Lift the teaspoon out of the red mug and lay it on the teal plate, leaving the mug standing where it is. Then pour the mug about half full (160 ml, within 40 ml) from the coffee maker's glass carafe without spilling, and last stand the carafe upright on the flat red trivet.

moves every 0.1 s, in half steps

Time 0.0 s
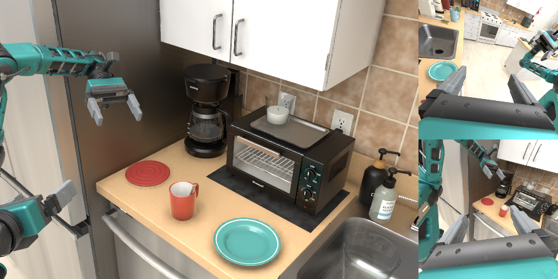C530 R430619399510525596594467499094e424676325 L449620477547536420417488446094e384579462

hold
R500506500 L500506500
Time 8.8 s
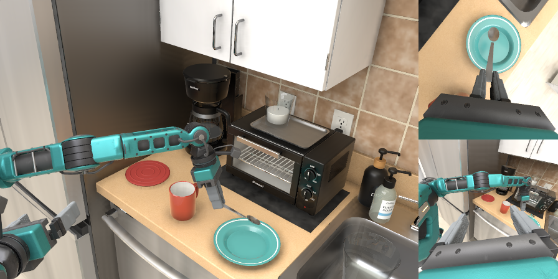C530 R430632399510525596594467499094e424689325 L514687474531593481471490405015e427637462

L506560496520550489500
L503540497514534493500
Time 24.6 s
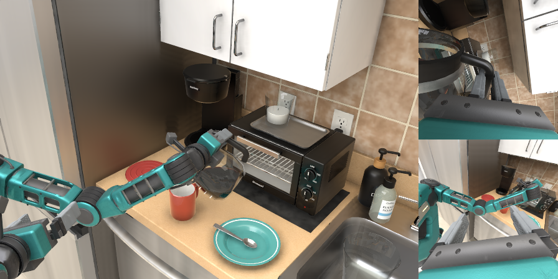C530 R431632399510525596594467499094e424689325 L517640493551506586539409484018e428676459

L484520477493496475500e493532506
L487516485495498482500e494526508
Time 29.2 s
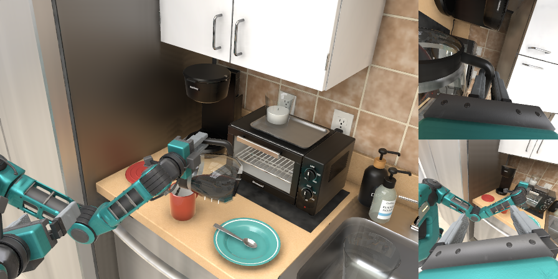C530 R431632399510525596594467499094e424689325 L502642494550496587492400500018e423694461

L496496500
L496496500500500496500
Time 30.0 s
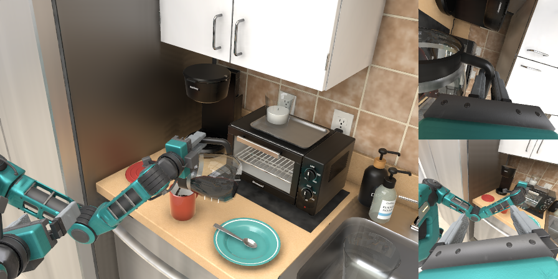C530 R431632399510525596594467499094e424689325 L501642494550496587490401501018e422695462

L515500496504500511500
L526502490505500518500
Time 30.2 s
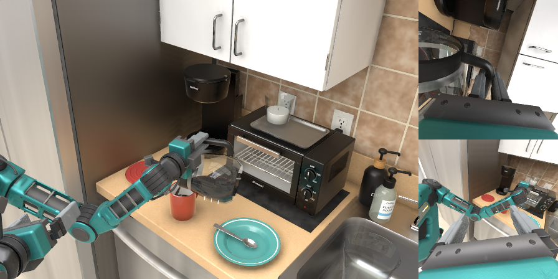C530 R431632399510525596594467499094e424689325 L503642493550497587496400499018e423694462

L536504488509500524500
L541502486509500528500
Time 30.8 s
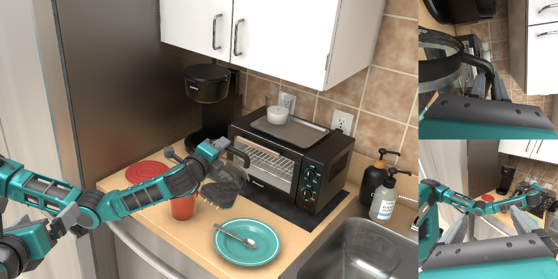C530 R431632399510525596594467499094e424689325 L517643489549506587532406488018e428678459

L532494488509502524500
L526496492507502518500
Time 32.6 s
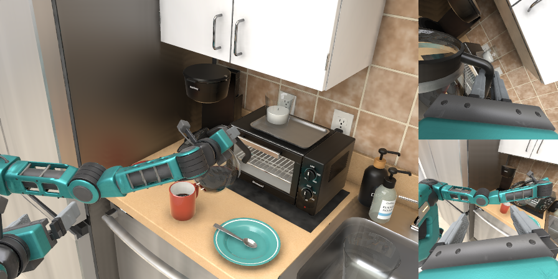C530 R431632399510525596594467499094e424689325 L521635492545514588566429477018e430657459

L479482539511500533500
Re500498500 L468492547513502534500e506548531
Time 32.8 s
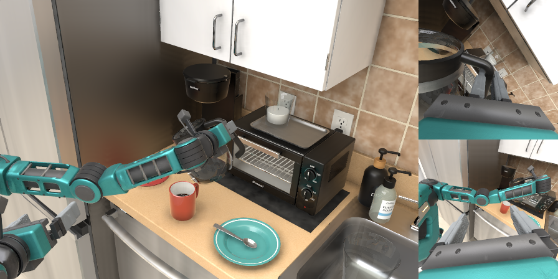C530 R431632399510525596594467499094e424689325 L518634497544516589575439474018e430658461

L458510556513500534500
L448520562513500534500
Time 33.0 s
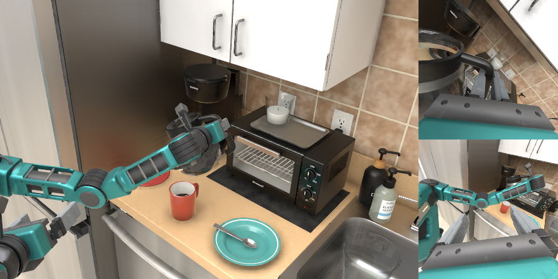C530 R431632399510525596594467499094e424689325 L513636503542517589582450471018e431666465

L441532568511500533500
L437538573510500531500
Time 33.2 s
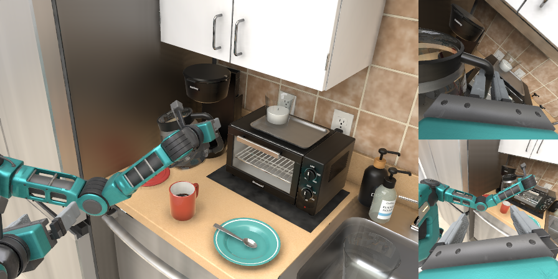C530 R431632399510525596594467499094e424689325 L507639511540518590587461469018e430675468

L437546573511498529500e481580544
L440552567510498526500e476574549
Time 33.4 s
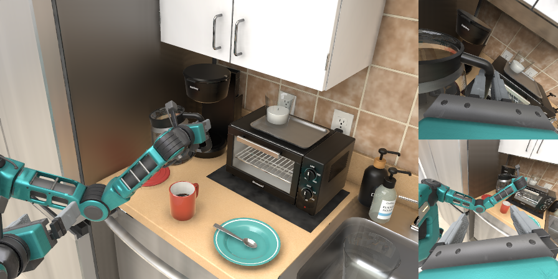C530 R431632399510525596594467499094e424689325 L500645519538519590590471468018e428684473

L443558564507500523500e469574541
L444562563505500518500e465572535
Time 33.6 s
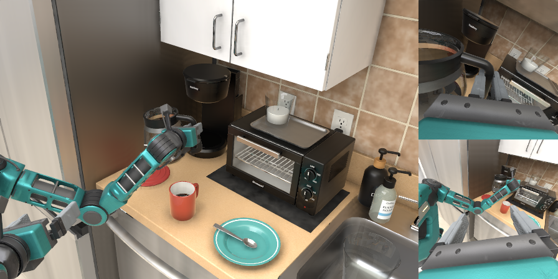C530 R431632399510525596594467499094e424689325 L494652526537520591592478467018e425693478

L445566559506498516500e459570534
L447568555505498513500e455566533
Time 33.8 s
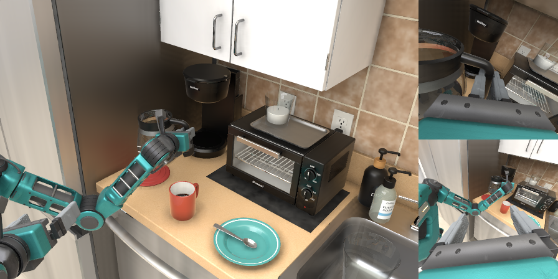C530 R431632399510525596594467499094e424689325 L488659533536520591593483467018e420701482

L451566552505498513500e453558532
L456562546503498512500e453550527
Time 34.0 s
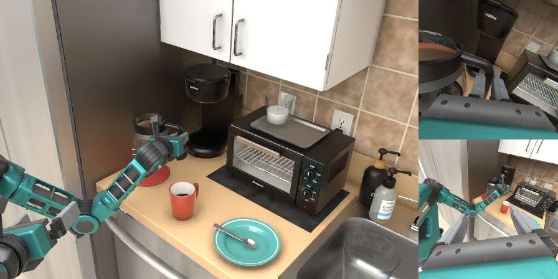C530 R431632399510525596594467499094e424689325 L483667539535520591593487467018e414708485

L468556532502498510500e460540517
L482552516e467532510
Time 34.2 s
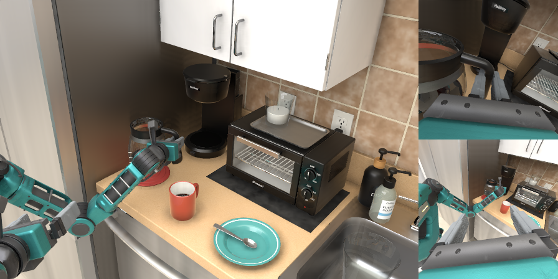C530 R430632399510525596594467499094e424689325 L480673542535521591594488467018e409713487

L493542506502500505500
L497530501503500503500
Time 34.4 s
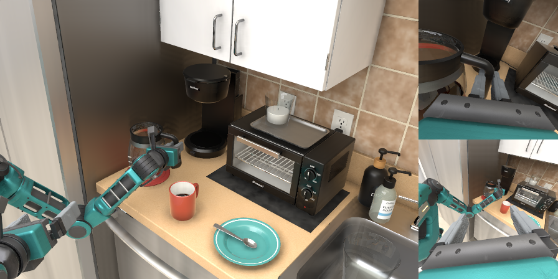C530 R431632399510525596594467499094e424689325 L479678542535520591594489467018e406716488

L498522499
L501516498502500505500
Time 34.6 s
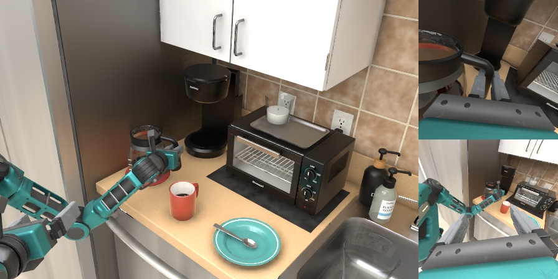C530 R431632399510525596594467499094e424689325 L479680542535520592594489467018e405717488

L501508498
hold
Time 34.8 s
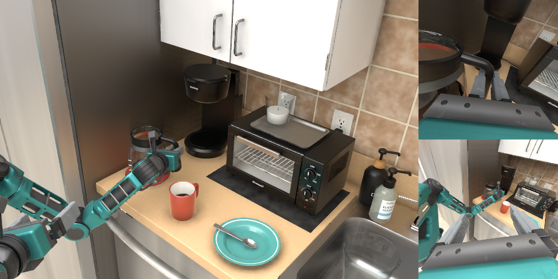C530 R430632399510525596594467499094e424689325 L480681542535520592594490467018e405717487

hold
L498502499499498502529
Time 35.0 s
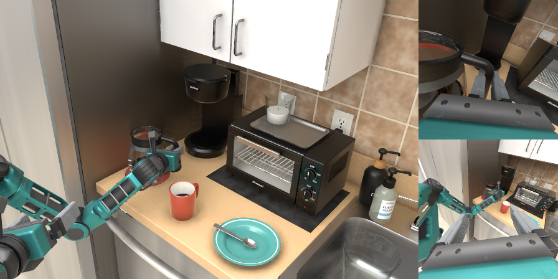C530 R430632399510525596594467499094e424689325 L480681542535520592594490467018e405717487

hold
hold
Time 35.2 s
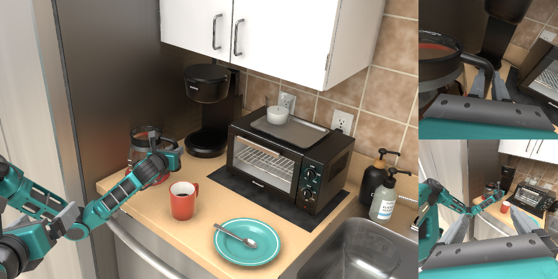C530 R430632399510525596594467499094e424689325 L479681542534521592594490467025e405717487

hold
hold
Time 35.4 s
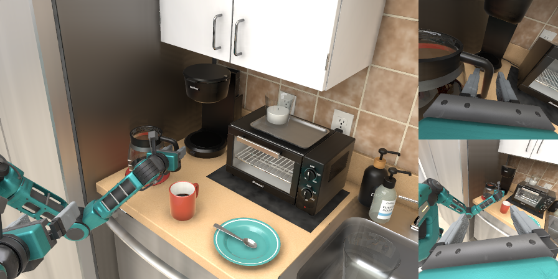C530 R430632399510525596594467499094e424689325 L479681542534521592594490468043e405717487

hold
hold
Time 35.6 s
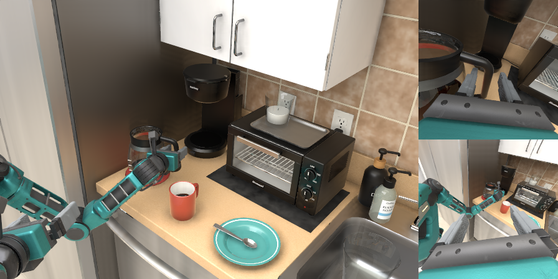C530 R430632399510525596594467499094e424689325 L479681542534521592594491468047e405717487

hold
L497498488500504500500
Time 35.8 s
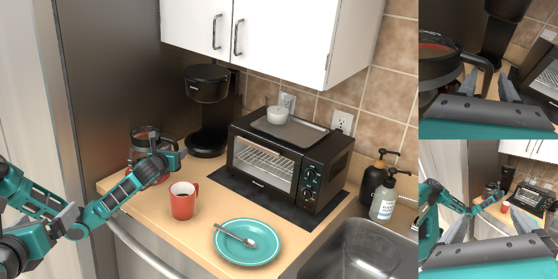C530 R430632399510525596594467499094e424689325 L479681542534521592594491467047e405717487

L490492467500506500500
L490484454497510503505
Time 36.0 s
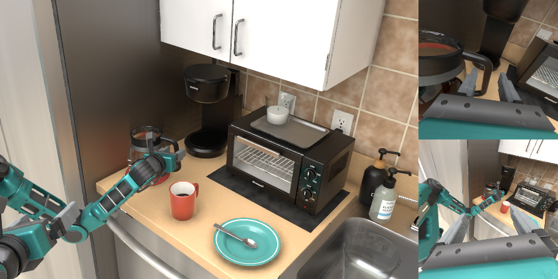C530 R430632399510525596594467499094e424689325 L478680537537521591593491464047e404718486

L495476452491516509500
L503470458485520513512
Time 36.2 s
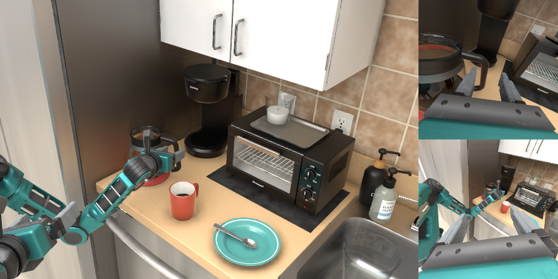C530 R430632399510525596594467499094e424689325 L478677532542527587591493458056e405718483

L510466467479520517500e542464490
L513466471479520519507
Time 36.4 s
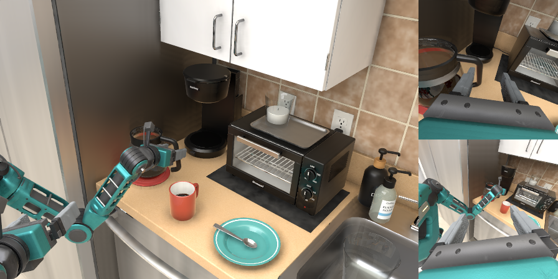C530 R430632399510525596594467499094e424689325 L479673529546537581588496452063e409714482

L513464471478520521500
L512464468478520521506e550440465
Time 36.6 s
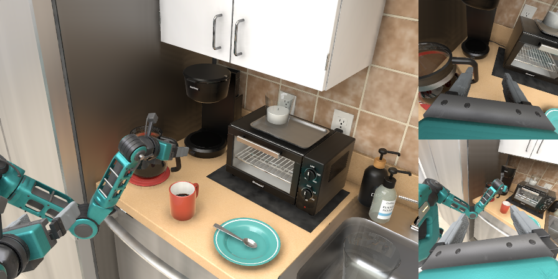C530 R430632399510525596594467499094e424689325 L480669525549547573584498445070e415708480

L512464468479520519500e546436455
L510470472482518516503e537440462
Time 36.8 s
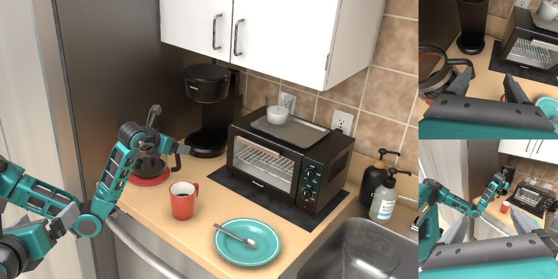C530 R430632399510525596594467499094e424689325 L482665522551556566579499439075e420701475

L506478481488514512500e525454474
L505488489492508508500e515472485
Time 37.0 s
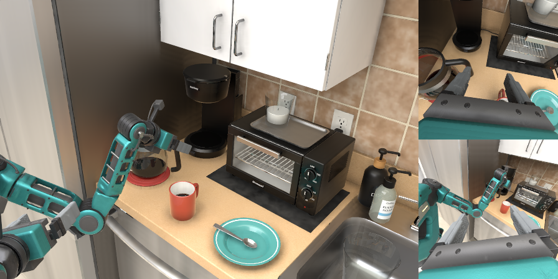C530 R430632399510525596594467499094e424689325 L482663520551561561576500435075e423696472

L502494495e507486494
hold
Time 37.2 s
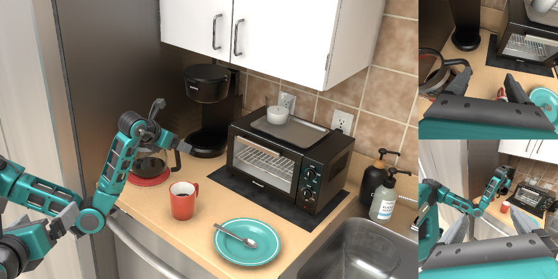C530 R430632399510525596594467499094e424689325 L483663519551562560576500435075e424694471

hold
hold
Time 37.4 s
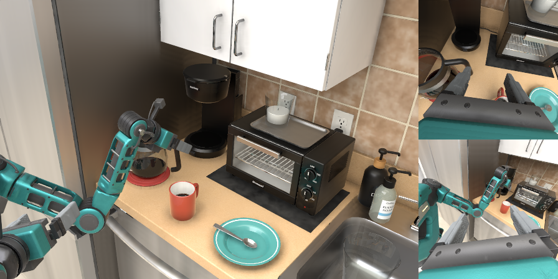C530 R430632399510525596594467499094e424689325 L483663519551562560576500435075e424694471

hold
hold
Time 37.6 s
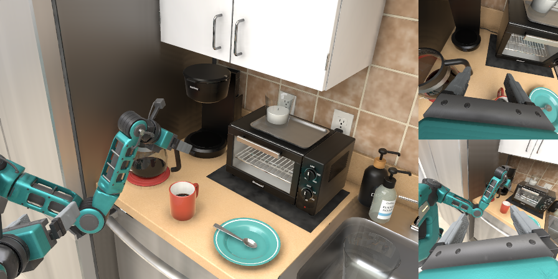C530 R430632399510525596594467499094e424689325 L483663519551561560576500435075e424694471

L501502503
hold
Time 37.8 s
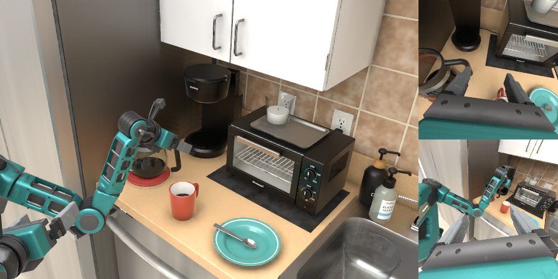C530 R430632399510525596594467499094e424689325 L483663520551561560576500435075e424694471

hold
L500502500
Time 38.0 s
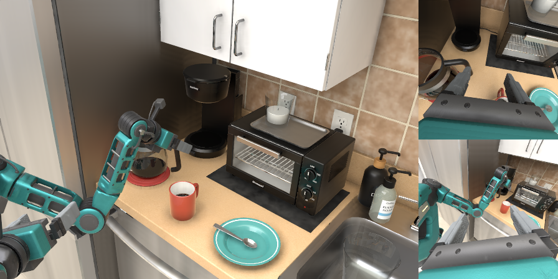C530 R430632399510525596594467499094e424689325 L483663520551561560576500435075e424694471

hold
L500500500
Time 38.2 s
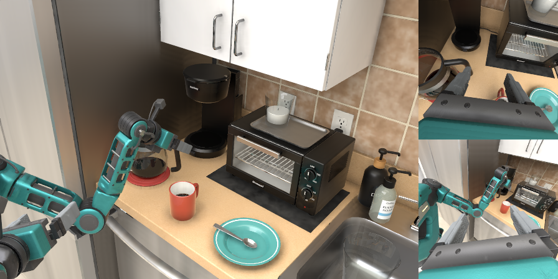C530 R430632399510525596594467499094e424689325 L483663520551561560576500435075e424695471

hold
hold
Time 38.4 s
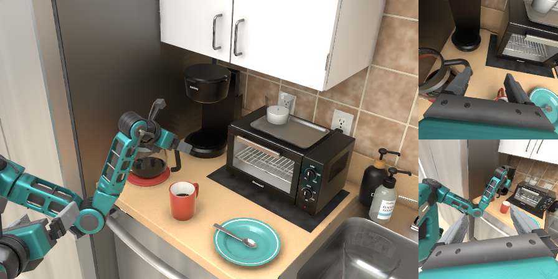C530 R430632399510525596594467499094e424689325 L483663520551561560576500435075e424695471

hold
hold
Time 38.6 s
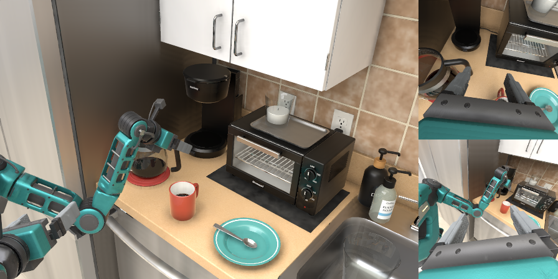C530 R430632399510525596594467499094e424689325 L483663520551561560576500435075e424694471

hold
hold
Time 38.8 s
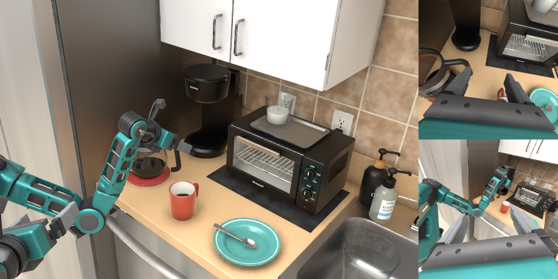C530 R430632399510525596594467499094e424689325 L483663520551561560576500435075e424694471

hold
hold
